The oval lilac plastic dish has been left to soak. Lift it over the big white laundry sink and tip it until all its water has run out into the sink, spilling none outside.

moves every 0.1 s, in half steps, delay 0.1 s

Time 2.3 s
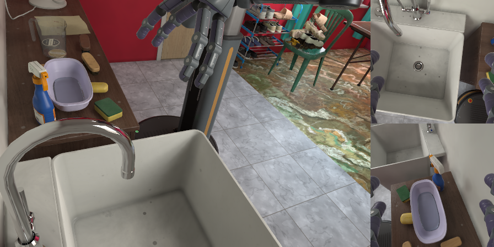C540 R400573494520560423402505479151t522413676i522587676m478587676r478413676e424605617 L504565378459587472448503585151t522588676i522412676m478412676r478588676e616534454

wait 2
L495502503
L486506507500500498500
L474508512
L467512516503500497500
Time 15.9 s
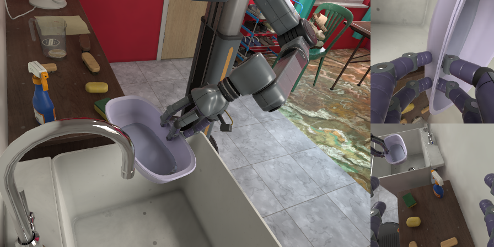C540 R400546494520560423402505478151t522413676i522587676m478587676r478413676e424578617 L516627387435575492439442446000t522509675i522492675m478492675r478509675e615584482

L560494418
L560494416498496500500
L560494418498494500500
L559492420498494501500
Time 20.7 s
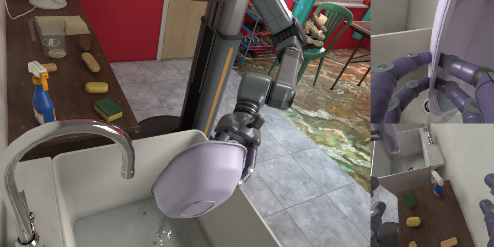C540 R400546494520561423402505478151t522413676i522587676m478587676r478413676e424578617 L544626350472545415405475518000t522508675i522492675m478492675r478508675e614590499

L502506500468506490500
L502506500469504490500e471528532
L502506500472504489500
L502506500475504492500e483516516
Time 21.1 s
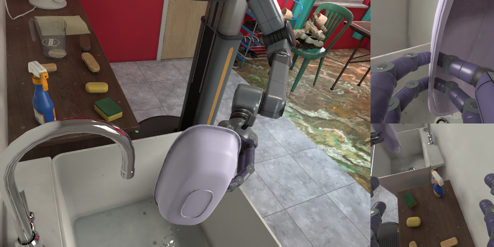C540 R400546494520561423402505478151t522413676i522587676m478587676r478413676e424578617 L544626350471526408404489527000t522508675i522492675m478492675r478508675e608595506

L502504500483504494500
L502502500490502498500
L500500500494500499500
Lt500481489m500530482r500473485
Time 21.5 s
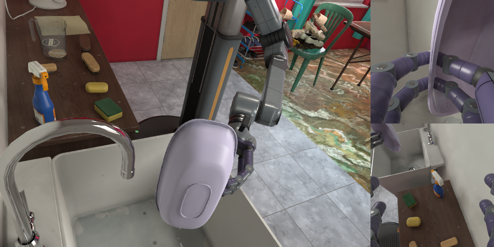C540 R400546494520561423402505478151t522413676i522587676m478587676r478413676e424578617 L545627350471519406404495529000t522508675i522492675m478492675r478508675e607596507

R500500502
hold
hold
L500498500504500501500
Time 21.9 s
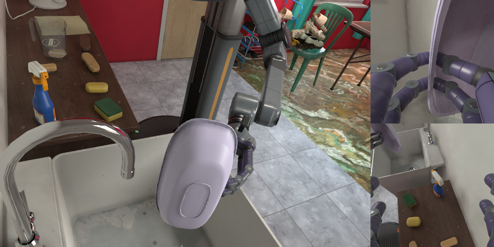C540 R400546494520560423402505478151t522413676i522587676m478587676r478413676e424578617 L545627350471519406404495529000t522508674i522492675m478492675r478508675e607597507

L500498500510498502500
L500496502515496506500
L497494503520496509500
L498492501528496511500
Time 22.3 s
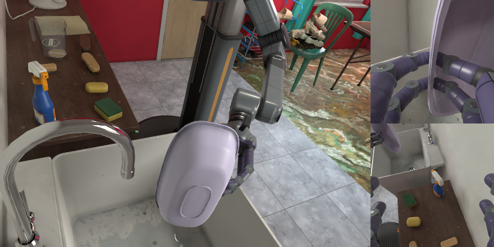C540 R400546494520561423402505478151t522413676i522587676m478587676r478413676e424578617 L544627350472528408404488526000t522508674i522492675m478492675r478508674e606598508

L498492500531494514500
L498490500533494515500
L498492501533494515500
L498492500531494514500
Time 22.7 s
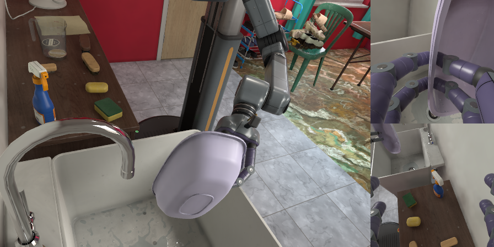C540 R400546494520561423402505478151t522413676i522587676m478587676r478413676e424578617 L544626350472548417405472516000t522508674i522492675m478492675r478508675e604599503

L498492501531494514500
L491492510533494515500
L482490522533494515500
L467490541531496514500
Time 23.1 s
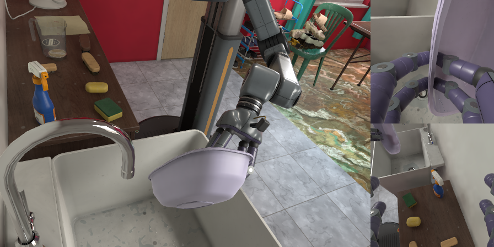C540 R400546494520561423402505478151t522413676i522587676m478587676r478413676e424578617 L542625353469564430409459503000t522508674i522492675m478492675r478508675e603599496

L454490559531496514500
L445488571531496514500
L439488577531498514500e490508499
L438492581531498514500t500481490i500531481m500531481r500474486e487510503
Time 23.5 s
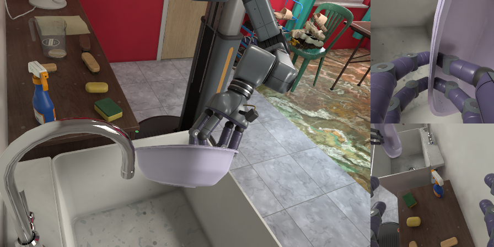C540 R400546494520561423402505478151t522413676i522587676m478587676r478413676e424578617 L530623369463575446414450489000t522508674i522492675m478492675r478508675e602600496

L436494583530498514500e488510505
L436494583529498516500e488510507
L438494583529498516500e485512509
L440496584529500516500e483514512
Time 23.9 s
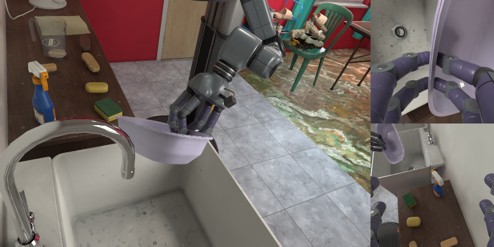C540 R400546494520561423402505478151t522413676i522587676m478587676r478413676e424578617 L516622388456581462420445476000t522508674i522492675m478492675r478508675e599603497

L438498583529500518500e480514515
L438502583529498518500e478516521
L438502583529498518500e477516525
L438504583527500517500e477516525
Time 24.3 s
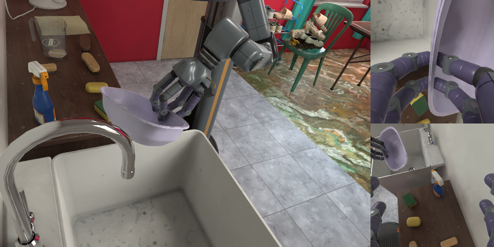C540 R400546494520561423402505478151t522413676i522587676m478587676r478413676e424578617 L502622407446582479428442462000t522508674i522492675m478492675r478508675e595606502

L438506583526502513500e479514526
L440506584523502508500e480512522
L440508584521502505500e481510518
L438510583518504501500e481510510
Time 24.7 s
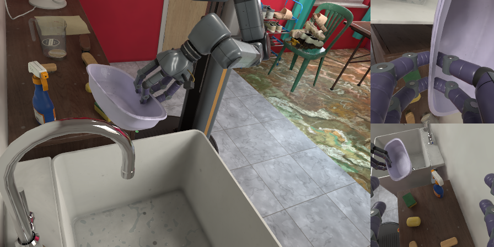C540 R400546494520561423402505478151t522413676i522587676m478587676r478413676e424578617 L488624426440580494431445452000t522508674i522492675m478492675r478508675e590609507

L438510583515506498500e481508501
L438510583512506495500e483508496
L438512583508506492500e480510491
L438514583507506489500e476512488
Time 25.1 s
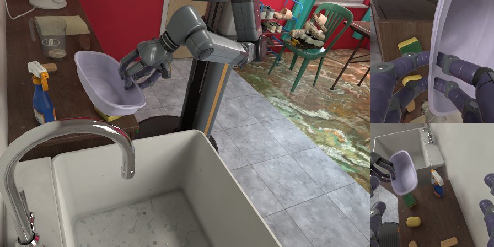C540 R400546494520561423402505479151t522413676i522587676m478587676r478413676e424578617 L474627446444583504427453450000t522508674i522492675m478492675r478508675e586611507

L438514583507508489500e470512486
L440512584506508491500e470512478
L438512581506508491500e479508451
L438512583507508489500e477504426
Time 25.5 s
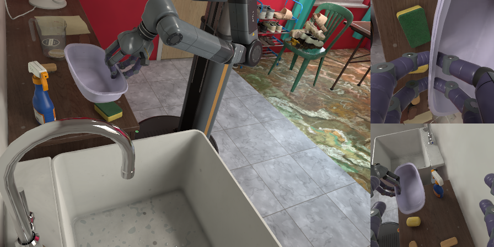C540 R400546494520561423402505479151t522413676i522587676m478587676r478413676e424578617 L460630465452587511421462453000t522508674i522492675m478492675r478508675e580613500

L438510581507508489500t500482491m500531481r500474487e472500408
L440512574506506491500e458502419
L441518563506506493500e448504437
L442530543505506495500e449502450
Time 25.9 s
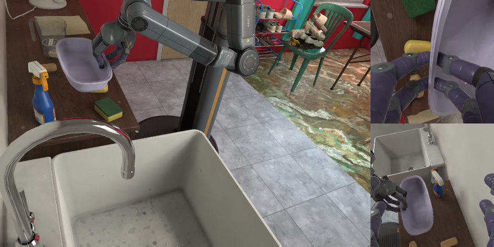C540 R400546494520561423402505479151t522413676i522587676m478587676r478413676e424578617 L446634482460590516416471455000t522508674i522492675m478492675r478508675e571614483

L445544521503504497500
L452550500
L462550488
L474538487
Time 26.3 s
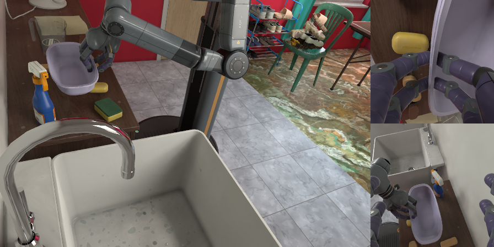C540 R400546494520561423402505479151t522413676i522587676m478587676r478413676e424578617 L436644483463591518414473456000t522508674i522492675m478492675r478508675e562615479

L484524490
L493510494
hold
hold
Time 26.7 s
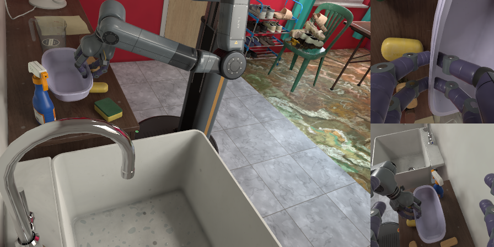C540 R400546494520561423402505478151t522413676i522587676m478587676r478413676e424578617 L434648482462591518414473456000t522508674i522492675m478492675r478508675e561615479

hold
hold
hold
L500500498
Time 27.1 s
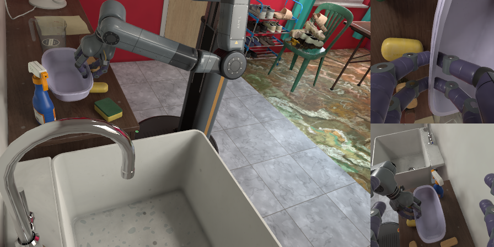C540 R400546494520560423402505478151t522413676i522587676m478587676r478413676e424578617 L434648482462591518414473456000t522508674i522492675m478492675r478508675e561615479

hold
hold
Li500532480m500532480
hold
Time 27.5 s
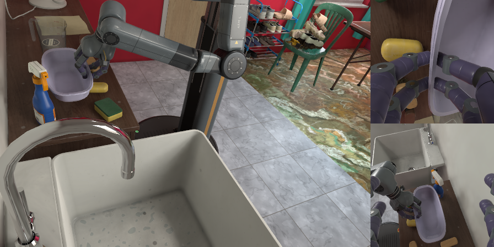C540 R400546494520560423402505478151t522413676i522587676m478587676r478413676e424578617 L434648482462591518414473456000t522508674i522492675m478492675r478508675e562615479

L500504500
L500512500
L502522500500500502500
L502534500499502504500e515500512
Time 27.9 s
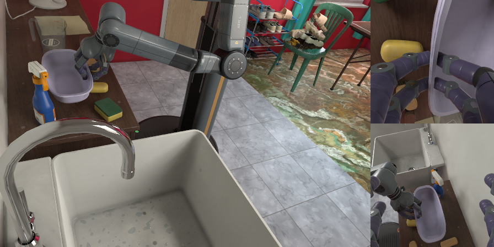C540 R400546494520560423402505478151t522413676i522587676m478587676r478413676e424578617 L434651482462590518414472456000t522508674i522492675m478492675r478508675e562615480

L500538500499502506500e515500514
L500534500e512500509
L502524500e507500506
L502516500
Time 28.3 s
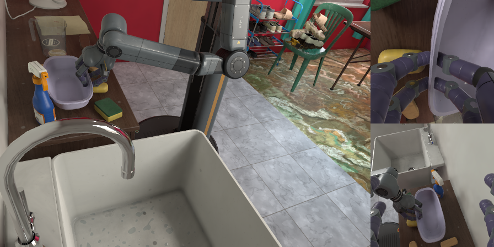C540 R400546494520561423402505478151t522413676i522587676m478587676r478413676e424578617 L434658482460590518415470457000t522508674i522492675m478492675r478508675e565615482

L500508500
hold
hold
Lt500487494i500525486m500525486r500480491
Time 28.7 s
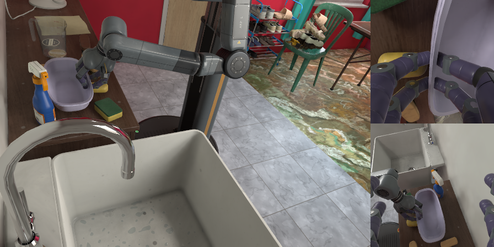C540 R400546494520560423402505478151t522413676i522587676m478587676r478413676e424578617 L434659482460590518415470457000t522508674i522492675m478492675r478508675e565615482

L502498500t500495498i500509496m500509496r500493497
L502496500t500501500i500499500m500499500r500501500
L502496500t500502500i500498500m500498500r500502500
L502496500t500503500i500497500m500497500r500503500
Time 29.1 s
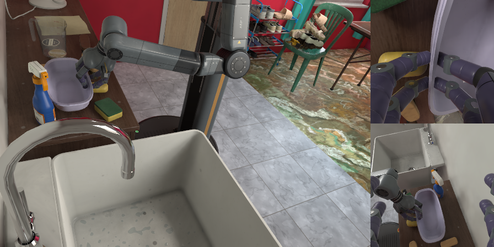C540 R400546494520560423402505478151t522413676i522587676m478587676r478413676e424578617 L434659482459590518415470457001t522510675i522490676m478490676r478510675e565615482

Lt500504500i500497500m500497500r500503500
L501496502t500513500i500487500m500487500r500513500
L501494502t500520501i500480500m500480500r500520500
L504492501t500525501i500474500m500474500r500526500
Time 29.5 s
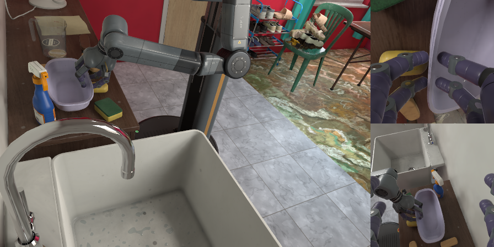C540 R400546494520560423402505478151t522413676i522587676m478587676r478413676e424578617 L434658482459590518415470457026t522524675i522478676m478478676r478522675e566615482

L506484501t500521500i500477500m500477500r500523500
L510472502t500512500
L516460502t500505500r500507500
L524444496499500504500e519494497
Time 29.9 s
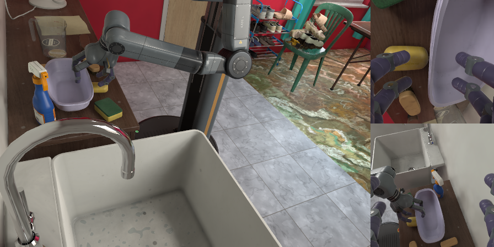C540 R400546494520560423402505478151t522413676i522587676m478587676r478413676e424578617 L436652483459590518415470457068t522544676i522456676m478456676r478544675e567614481

L528432486496498507500e529492499
L534426478493496511500e538486495
L535424468493494513500e545484495
L533430467493496513500e540484498
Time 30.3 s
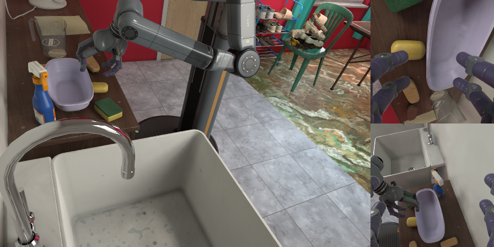C540 R400546494520560423403505478151t522413676i522587676m478587676r478413676e424578617 L443636477452587513419461456069t522544676i522456676m478455676r478544676e576612480

L528442470493496511500
L518460478496496507500
L512476486497498503500
L505488495498500501500
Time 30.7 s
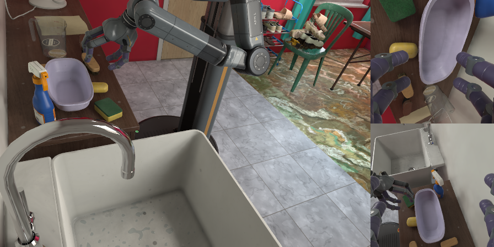C540 R400546494520560423402505478151t522413676i522587676m478587676r478413676e424578617 L448626472446584508423455456069t522544676i522455676m478455676r478544676e582609480

hold
hold
hold
hold
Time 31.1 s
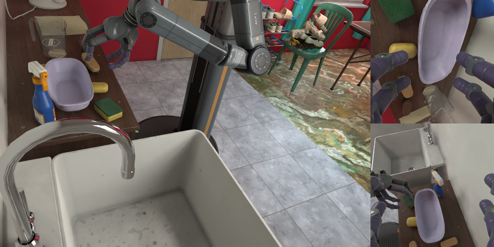C540 R400546494520560423402505478151t522413676i522587676m478587676r478413676e424578617 L448625472446584508423454456069t522544676i522455676m478455676r478544676e582609480

hold
hold
hold
hold
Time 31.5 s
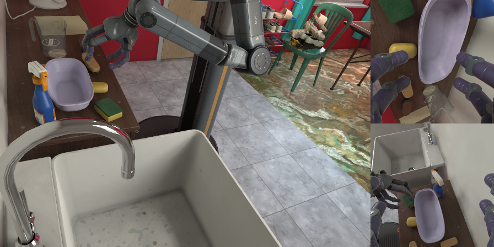C540 R400546494520560423402505478151t522413676i522587676m478587676r478413676e424578617 L448625472446584508423454456069t522544676i522455676m478455676r478544676e582609480

hold
hold
hold
hold
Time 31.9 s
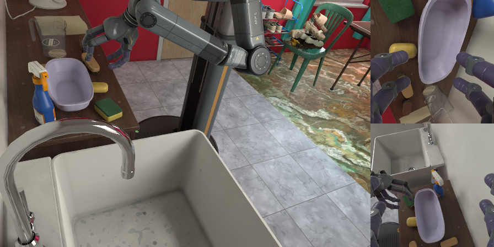C540 R400546494520560423402505478151t522413676i522587676m478587676r478413676e424578617 L448625472446584508423454456069t522544676i522455676m478455676r478544676e582609480

hold
hold
hold
hold
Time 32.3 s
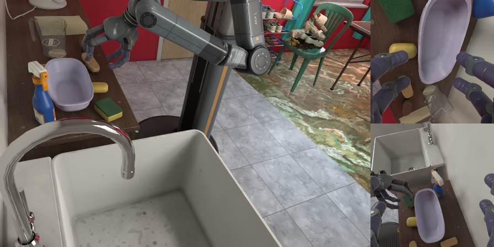C540 R400546494520560423402505478151t522413676i522587676m478587676r478413676e424578617 L448625472446584508423454456069t522544676i522455676m478455676r478544676e582609480

done
